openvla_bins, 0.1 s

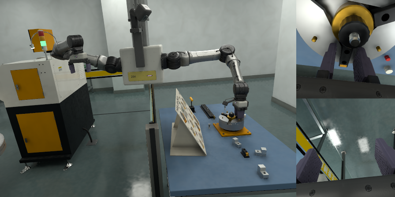R -413 -172 1215, 9 95 30, -99 4 16, 94. L 581 106 1264, 9 95 30, 1 -30 95, 32. Base. Camera 628, -9 -95 -30

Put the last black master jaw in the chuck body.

128 128 128 128 128 128 255 127 123 127 128 128 128 87 128 128 128
